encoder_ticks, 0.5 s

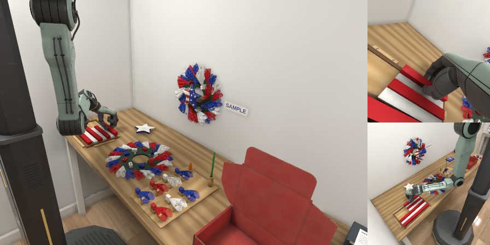R joints -57 -6 102 -36 -76 62, 404 291 846, 6 -1 -100, 100 -6 6, 19, tips 19 37 148, 30 75 150, 8 75 150, -14 52 68. Torso joints 764. Camera -251 -872 1479, 70 59 -41, 66 -75 6
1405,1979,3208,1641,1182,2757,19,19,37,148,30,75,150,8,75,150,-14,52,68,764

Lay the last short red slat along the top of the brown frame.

1390,1970,3219,1653,1167,2765,4,19,53,143,29,68,148,7,67,147,-13,51,68,764
